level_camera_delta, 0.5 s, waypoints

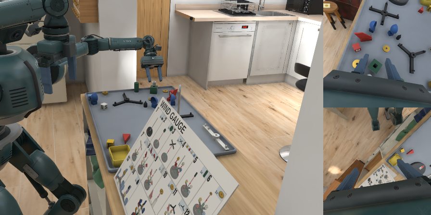R -265 310 828, 0 100 0, 28 0 96, 110. L -10 537 1526, 21 74 -64, -95 -1 -32, 48. Base. Camera 1450, 2 41 91, 100 -4 0

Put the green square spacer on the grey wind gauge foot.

R500500500 L496501507500548500500 B500500500
